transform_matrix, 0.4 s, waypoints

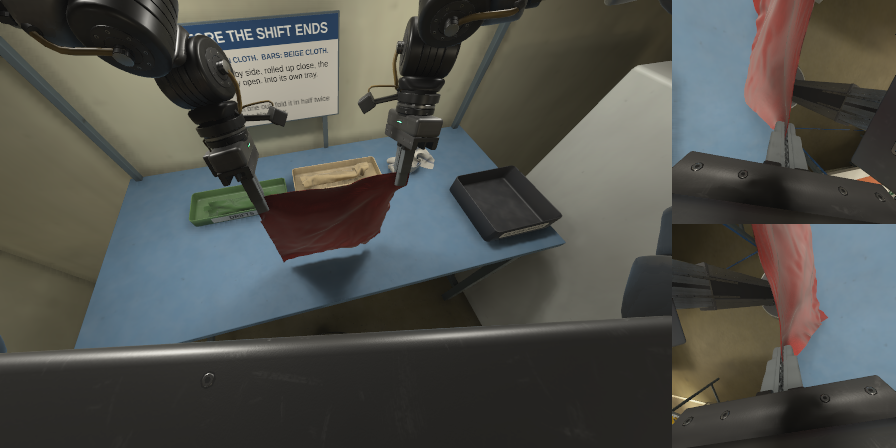R 436 -150 337, -38 7 -92, 91 18 -37, 2. L 384 123 336, -34 -20 -92, -92 -16 37, 2. Base. Head -3 57. Camera 120 -4 671, 54 -3 -84, -5 -100 0
right matrix: -0.139 0.913 -0.384 0.436 0.982 0.177 0.066 -0.150 0.128 -0.368 -0.921 0.337; gripper: 0.002
left matrix: 0.216 -0.917 -0.336 0.384 -0.968 -0.156 -0.197 0.123 0.129 0.368 -0.921 0.336; gripper: 0.002
base: 0.000 0.000 0.000
head: -0.051 1.001

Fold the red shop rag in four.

right matrix: -0.121 0.853 -0.508 0.387 0.986 0.163 0.039 -0.160 0.115 -0.496 -0.861 0.329; gripper: 0.005
left matrix: 0.224 -0.851 -0.475 0.335 -0.970 -0.148 -0.193 0.115 0.094 0.504 -0.859 0.328; gripper: 0.003
